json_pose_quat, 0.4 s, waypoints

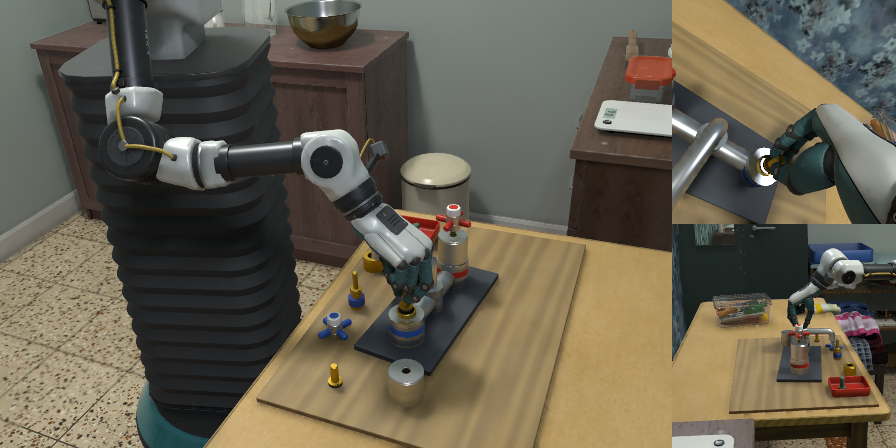R 456 -456 106, 0 0 -100, 91 -41 0, 3, tips 15 35 124, 24 53 126, 6 54 126, -10 41 60, -22 41 53. Base. Camera 512 -1253 682, -16 85 -50, 99 15 -7
{"arm": {"position": [0.456, -0.456, 0.106], "rotation": [0.000, 0.838, 0.545, 0.000], "gripper": 0.003, "thumb": [0.015, 0.035, 0.124], "index": [0.024, 0.053, 0.126], "middle": [0.006, 0.054, 0.126], "ring": [-0.010, 0.041, 0.060], "little": [-0.022, 0.041, 0.053]}, "base": [0.000, 0.000, 0.000]}

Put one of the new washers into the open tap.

{"arm": {"position": [0.455, -0.456, 0.096], "gripper": 0.000, "thumb": [0.016, 0.042, 0.122], "index": [0.023, 0.050, 0.125], "middle": [0.006, 0.051, 0.124]}}
